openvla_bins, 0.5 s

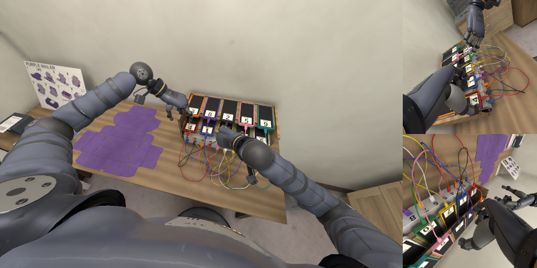R 123 0 555, 38 -36 85, -91 3 42, 47, tips 15 4 123, 15 90 124, 6 44 74, -10 40 66, -21 39 60. L -89 -67 587, 4 60 80, -100 -4 8, 46, tips 15 -5 124, 15 -89 124, 6 -43 74, -10 -41 66, -22 -39 59. Base. Head 14 55. Camera 691, 0 -57 -82

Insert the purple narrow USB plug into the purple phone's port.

209 154 99 69 112 165 125 128 128 128 128 128 128 128 128 128 128 128 128 128 128 128 68 167 100 134 111 103 125 128 128 128 128 128 128 128 128 128 128 128 128 128 128 128 128 128 128 128 128
